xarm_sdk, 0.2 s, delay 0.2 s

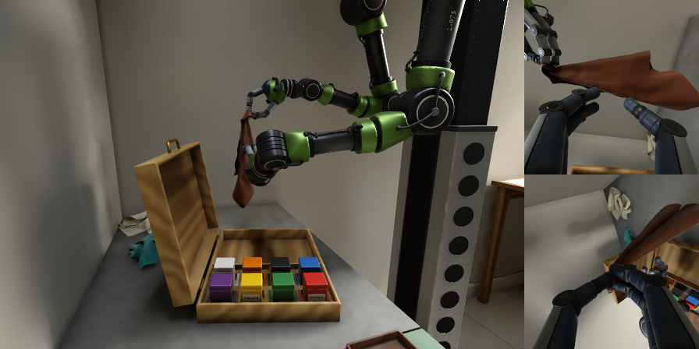R 488 -120 402, 75 30 -59, -64 11 -76, 0, tips 0 -5 142, 12 5 145, -12 6 145. L 501 -22 253, 22 -97 5, 1 -5 -100, 33, tips 0 26 145, 12 -24 147, -12 -25 147. Base. Camera 530 827 399, -8 -97 -22, -100 9 0
right.set_servo_cartesian([487.9, -120.0, 401.5, -127.8, 16.1, -80.2])
right.set_gripper_position(0)
right.move_thumb(0.0, -5.0, 142.3)
right.move_index(11.5, 5.1, 144.8)
right.move_middle(-11.5, 6.3, 145.1)
left.set_servo_cartesian([501.4, -21.8, 252.7, -87.4, -0.2, -167.2])
left.set_gripper_position(225)
left.move_thumb(0.0, 25.9, 145.4)
left.move_index(11.5, -24.5, 147.1)
left.move_middle(-11.5, -24.6, 146.7)
base.move(0.0, 0.0, 0.0)

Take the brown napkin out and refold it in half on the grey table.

right.set_servo_cartesian([487.6, -120.1, 401.7, -127.8, 16.1, -80.2])
right.move_thumb(0.0, 3.9, 138.0)
right.move_index(11.5, -2.6, 141.4)
right.move_middle(-11.5, -1.7, 141.8)
left.set_servo_cartesian([496.4, -25.2, 247.4, -87.3, 14.2, -177.0])
left.set_gripper_position(226)
left.move_thumb(0.0, 26.0, 145.4)
left.move_index(11.5, -25.5, 147.1)
left.move_middle(-11.5, -24.4, 146.6)
